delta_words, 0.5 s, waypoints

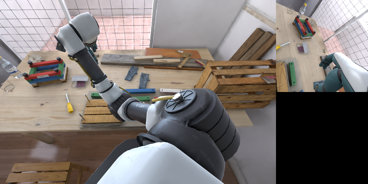R -227 394 493, 12 99 9, -65 1 76, 50, tips 15 13 124, 24 78 126, 6 79 125, -10 40 66, -21 39 59. Base. Head -51 54. Camera 793, 0 81 59, 100 0 0

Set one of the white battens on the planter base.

R right 185 down 83 away 38 tipaway 10 cw 10 tipright 14 close 3t500502500i500500500m500500500r499500500l500501500 B500500500
